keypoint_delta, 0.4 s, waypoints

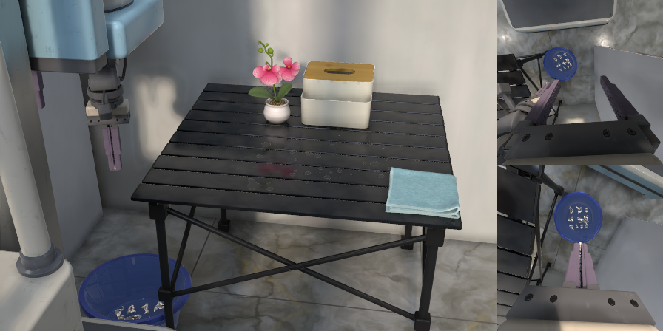R -288 631 1196, 0 100 0, -100 0 -7, 2. L -446 464 1144, 0 100 0, -98 0 19, 80. Camera 1063, -1 47 88, 100 1 0

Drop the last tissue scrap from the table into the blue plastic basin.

R483642499504501501495501500 L500500500
